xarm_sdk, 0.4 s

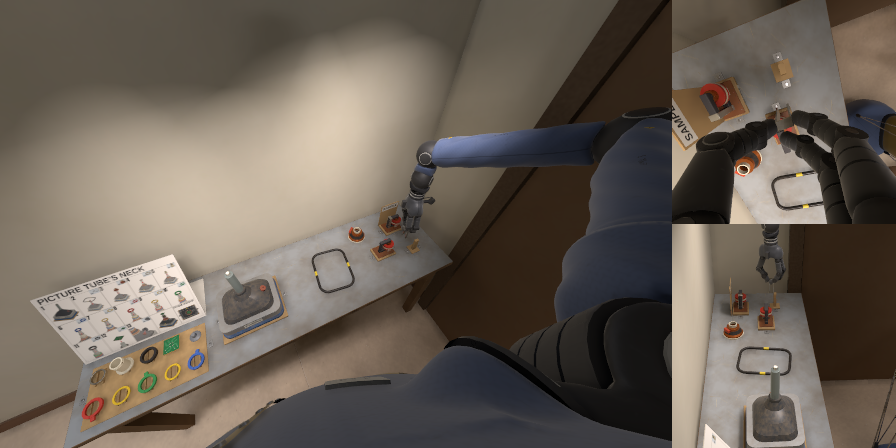R 692 -518 200, -2 -1 -100, -98 22 2, 8, tips 0 -19 176, 15 18 178, -15 5 176. Base. Camera 132 -31 971, 64 -17 -75, -27 -96 0
arm.set_servo_cartesian([692.1, -518.1, 199.7, 179.1, -0.7, -102.8])
arm.set_gripper_position(44)
arm.move_thumb(0.0, -18.9, 175.9)
arm.move_index(15.2, 18.0, 178.2)
arm.move_middle(-15.2, 5.2, 176.0)
base.move(0.0, 0.0, 0.0)

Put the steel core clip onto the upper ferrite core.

arm.set_servo_cartesian([701.9, -426.5, 199.3, 177.7, -1.2, -104.3])
arm.set_gripper_position(0)
arm.move_thumb(0.0, -14.4, 174.4)
arm.move_index(15.2, 11.1, 176.1)
arm.move_middle(-15.2, 5.0, 176.0)
